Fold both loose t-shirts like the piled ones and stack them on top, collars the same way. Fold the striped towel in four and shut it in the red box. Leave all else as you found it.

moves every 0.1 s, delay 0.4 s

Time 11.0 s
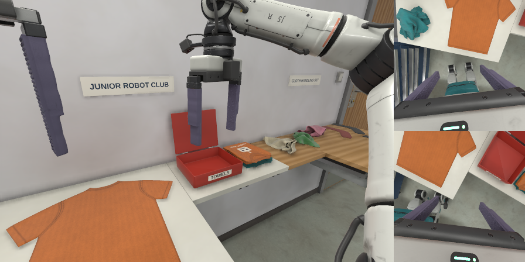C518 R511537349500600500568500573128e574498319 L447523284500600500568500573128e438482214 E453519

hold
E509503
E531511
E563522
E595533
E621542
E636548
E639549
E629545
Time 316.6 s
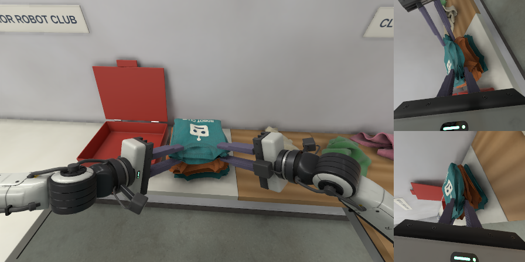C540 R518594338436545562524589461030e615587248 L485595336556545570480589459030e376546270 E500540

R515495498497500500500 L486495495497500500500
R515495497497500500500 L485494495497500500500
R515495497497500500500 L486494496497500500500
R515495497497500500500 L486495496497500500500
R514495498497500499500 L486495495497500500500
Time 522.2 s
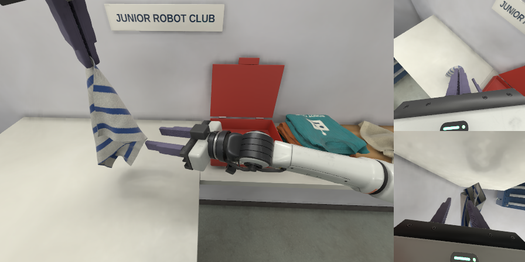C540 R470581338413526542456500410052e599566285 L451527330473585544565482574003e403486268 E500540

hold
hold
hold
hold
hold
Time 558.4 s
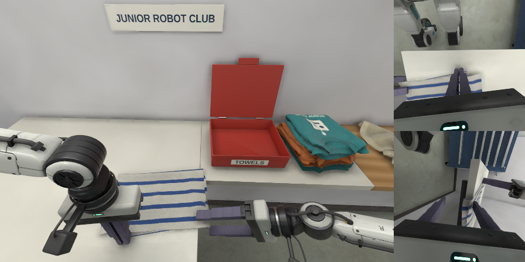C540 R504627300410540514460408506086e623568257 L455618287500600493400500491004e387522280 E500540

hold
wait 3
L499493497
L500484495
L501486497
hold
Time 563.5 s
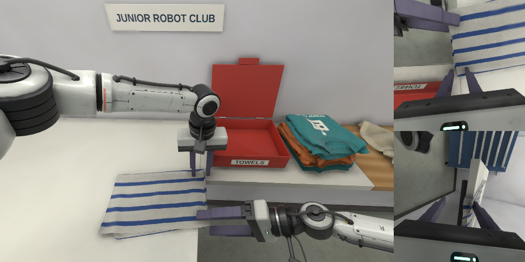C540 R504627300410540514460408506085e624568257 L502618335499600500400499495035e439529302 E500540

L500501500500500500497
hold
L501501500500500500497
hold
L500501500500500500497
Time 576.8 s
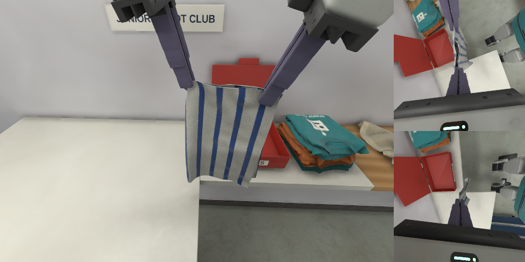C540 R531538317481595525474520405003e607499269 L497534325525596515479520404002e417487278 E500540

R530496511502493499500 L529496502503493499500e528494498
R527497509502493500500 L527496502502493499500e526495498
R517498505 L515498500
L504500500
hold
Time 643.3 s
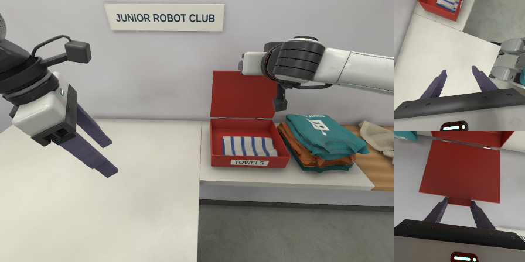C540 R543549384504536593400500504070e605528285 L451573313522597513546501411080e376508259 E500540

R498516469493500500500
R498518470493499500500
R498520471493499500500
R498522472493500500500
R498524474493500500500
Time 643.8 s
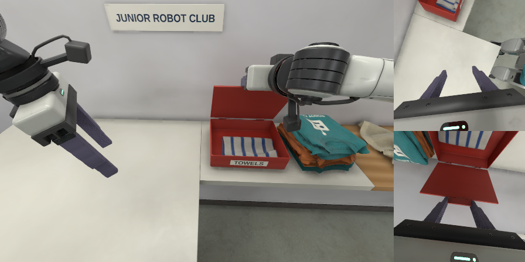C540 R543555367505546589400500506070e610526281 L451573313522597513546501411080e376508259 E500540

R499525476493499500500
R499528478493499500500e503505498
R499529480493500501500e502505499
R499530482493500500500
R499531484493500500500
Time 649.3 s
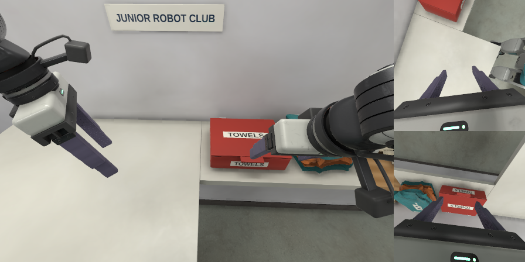C540 R546575318502584554400500504100e619526272 L451573313522597513546501411080e376508259 E500540

hold
R500501500
R500501501
hold
hold
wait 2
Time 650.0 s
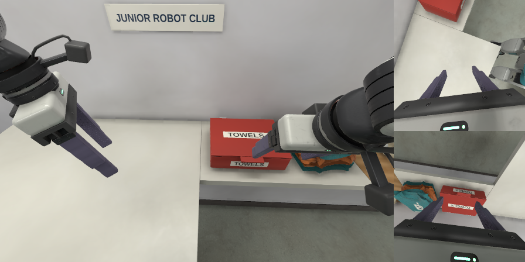C540 R546575318503585553400500504100e619526272 L451573313522597513546501411080e376508259 E500540

hold
hold
hold
hold
hold
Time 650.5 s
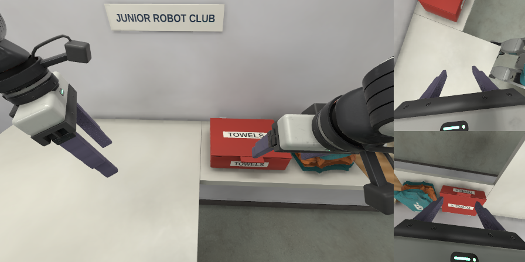C540 R546575318503585553400500504100e619526272 L451573313522597513546501411080e376508259 E500540

hold
hold
hold
hold
hold
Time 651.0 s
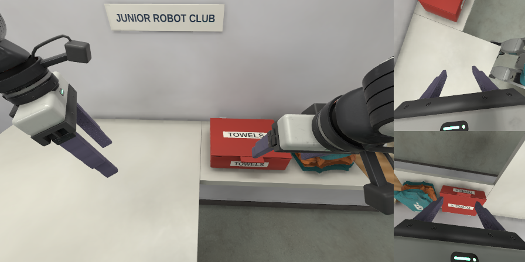C540 R546575318503585553400500504100e619526272 L451573313522597513546501411080e376508259 E500540

done
